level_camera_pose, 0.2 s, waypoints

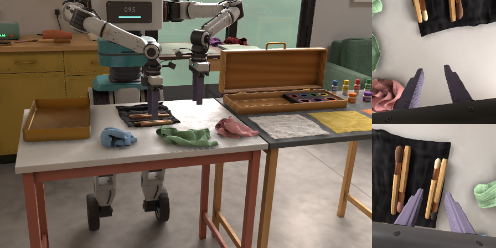R -118 571 1654, 0 100 0, 34 0 -94, 47. L 64 526 1718, 0 100 0, -28 0 96, 45. Base. Camera 618, 1 35 94, 100 -3 0
R471643663500600500534500406047 L516632680500600500472500596045 B500500500

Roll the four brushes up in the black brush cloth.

hold
